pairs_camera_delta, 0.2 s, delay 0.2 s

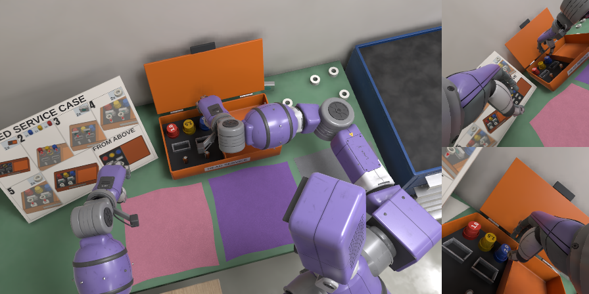R -43 -91 1364, -9 15 99, -37 -92 10, 30, tips 15 25 124, 24 69 125, 6 69 125, -10 40 65. L -246 99 1167, 3 25 97, -1 97 -25, 37, tips 15 -20 124, 21 -73 126, 4 -73 125, -12 -73 121. Base. Camera 1300, -3 -41 -91

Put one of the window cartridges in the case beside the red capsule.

R: position x=+56 y=-20 z=-24 rotation rx=-1.1 ry=-0.7 rz=+2.8 grip=-1 thumb thumb_x=+0 thumb_y=+0 thumb_z=+0 index index_x=+0 index_y=+0 index_z=+0 middle middle_x=+0 middle_y=+0 middle_z=+0 ring ring_x=+0 ring_y=+0 ring_z=-1 | L: position x=+0 y=+0 z=+0 grip=-1 thumb thumb_x=+0 thumb_y=+0 thumb_z=+0 | base forward=+0 left=+0 turn_left=+0.0
